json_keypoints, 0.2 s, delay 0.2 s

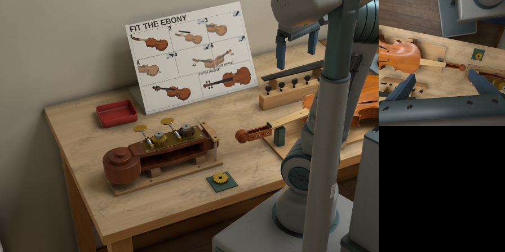R 303 -233 346, 0 0 -100, 5 100 0, 110. Base. Camera -615 969 1173, 61 -54 -57, -68 -74 -3
{"arm": {"points": [302.9, -232.7, 465.5, 299.5, -297.6, 345.5, 306.4, -167.8, 345.5]}, "base": [0.0, 0.0, 0.000]}

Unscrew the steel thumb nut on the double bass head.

{"arm": {"points": [323.6, -218.4, 461.9, 307.1, -282.0, 342.3, 342.0, -156.7, 341.5]}, "base": [-0.1, 0.0, 0.000]}
